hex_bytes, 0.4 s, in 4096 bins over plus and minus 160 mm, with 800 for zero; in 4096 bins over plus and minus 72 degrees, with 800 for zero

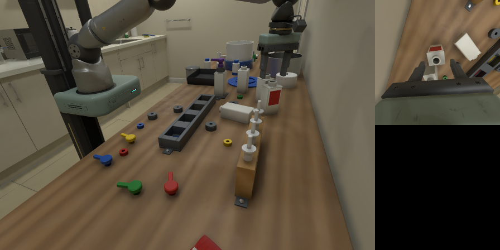R 272 185 646, -2 100 1, -98 -2 -21, 64. Base. Camera 330, -3 49 87, 100 7 0

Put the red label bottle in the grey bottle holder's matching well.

7F37E083F8068107E06A8800800800
